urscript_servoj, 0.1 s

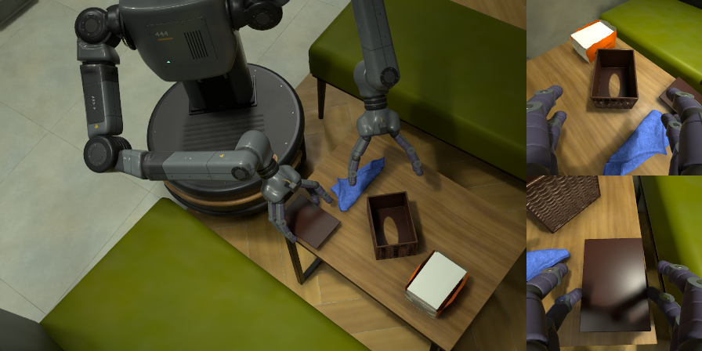R joints 57 8 -73 91 -141 70 -57, 556 277 514, 42 42 -81, 70 -72 -1, 134, tips 22 -80 176, 22 74 177, -22 61 176, -22 -61 176. L joints 5 147 -41 126 -122 -6 -17, 508 505 623, 70 2 -71, 3 -100 -1, 151, tips 22 88 176, 22 -88 176, -22 -88 176, -22 88 176. Torso joints 257. Camera 1348 350 2077, -52 -10 -85, 5 99 -15
servoj([1.0016, 0.1393, -1.2693, 1.5936, -2.4617, 1.2151, -0.9982]) # right
rq_move(29) # right
set_thumb([0.022, -0.080, 0.176]) # right
set_index([0.022, 0.074, 0.177]) # right
set_middle([-0.022, 0.061, 0.176]) # right
set_ring([-0.022, -0.061, 0.176]) # right
servoj([0.0851, 2.5594, -0.7163, 2.2033, -2.1342, -0.0985, -0.3044]) # left
rq_move(0) # left
set_thumb([0.022, 0.088, 0.176]) # left
set_index([0.022, -0.088, 0.176]) # left
set_middle([-0.022, -0.088, 0.176]) # left
set_ring([-0.022, 0.088, 0.176]) # left
set_torso([0.257])

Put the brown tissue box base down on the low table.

servoj([1.0019, 0.1390, -1.2715, 1.5929, -2.4655, 1.2144, -0.9983]) # right
set_middle([-0.022, 0.041, 0.176]) # right
set_ring([-0.022, -0.041, 0.176]) # right
servoj([0.1072, 2.5612, -0.6884, 2.2271, -2.3322, -0.0610, -0.0907]) # left
set_index([0.022, -0.087, 0.175]) # left
set_middle([-0.022, -0.087, 0.175]) # left
set_ring([-0.022, 0.087, 0.176]) # left
